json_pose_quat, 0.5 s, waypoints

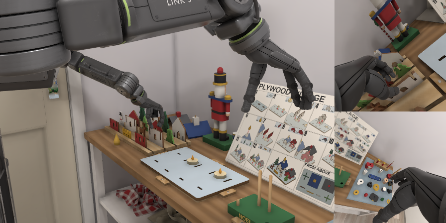R 500 -400 1117, 0 0 -100, 100 0 0, 81, tips 13 -10 103, 18 89 104, 3 90 105, -11 90 102, -24 88 86. L 421 364 854, 4 1 -100, -93 -36 -4, 20, tips 12 -23 105, 20 -56 105, 5 -56 106, -8 -34 56, -17 -33 50. Base. Camera 203 -954 1280, 19 94 -27, 98 -21 -4
{"right": {"position": [0.500, -0.400, 1.117], "rotation": [0.001, -0.707, -0.707, 0.001], "gripper": 0.081, "thumb": [0.013, -0.010, 0.103], "index": [0.018, 0.089, 0.104], "middle": [0.003, 0.090, 0.105], "ring": [-0.011, 0.090, 0.102], "little": [-0.024, 0.088, 0.086]}, "left": {"position": [0.421, 0.364, 0.854], "rotation": [0.013, -0.825, 0.564, -0.014], "gripper": 0.020, "thumb": [0.012, -0.023, 0.105], "index": [0.020, -0.056, 0.105], "middle": [0.005, -0.056, 0.106], "ring": [-0.008, -0.034, 0.056], "little": [-0.017, -0.033, 0.050]}, "base": [0.000, 0.000, 0.000]}

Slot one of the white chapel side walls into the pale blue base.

{"left": {"position": [0.420, 0.363, 0.834], "rotation": [0.018, -0.823, 0.568, -0.012], "thumb": [0.013, -0.023, 0.105], "index": [0.020, -0.055, 0.106], "middle": [0.005, -0.055, 0.106], "little": [-0.018, -0.033, 0.050]}}
